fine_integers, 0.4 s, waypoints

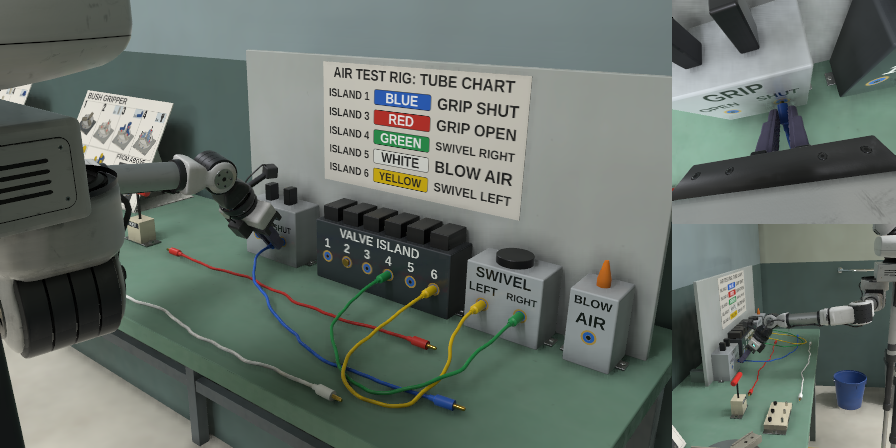R 819 368 59, 64 5 -77, 7 -100 -1, 13. Base. Camera 16 -583 521, 68 66 -33, 69 -72 -1
81920,36840,5883,-29204,-937,-10515,1330,0,0,0

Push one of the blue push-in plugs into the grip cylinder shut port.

83333,36845,5884,-29142,-896,-10536,0,13,3,-3
